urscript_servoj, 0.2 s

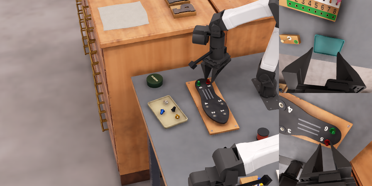R joints -28 -10 128 62 90 115, 285 -373 837, -1 1 -100, 61 -79 -1, 28. L joints 0 24 78 77 88 2, 396 295 889, 1 -4 -100, -4 100 -4, 75. Camera 725 1032 2048, -8 -75 -66, -99 16 -6
servoj([-0.4877, -0.1779, 2.2415, 1.0908, 1.5663, 2.0000]) # right
rq_move(158) # right
servoj([-0.0085, 0.4165, 1.3680, 1.3518, 1.5310, 0.0327]) # left
rq_move(0) # left

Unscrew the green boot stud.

servoj([-0.4918, -0.1752, 2.1685, 1.1487, 1.5623, 1.9068]) # right
rq_move(159) # right
